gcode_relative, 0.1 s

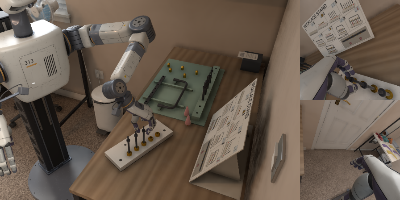R 442 -299 241, 0 0 -100, 91 -41 0, 96, tips 15 -12 123, 21 106 124, 4 106 125, -13 107 122, -28 104 102. L 577 151 114, 0 0 -100, -76 -65 0, 24, tips 15 -27 125, 24 -65 126, 7 -66 126, -10 -41 63, -22 -39 57. Base. Camera 1135 -402 897, -54 57 -62, 73 68 -1

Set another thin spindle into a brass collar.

T2 G91 G1 X-0.1 Y-0.2 Z6.0 A0.0 B0.0 C0.0 S21.7
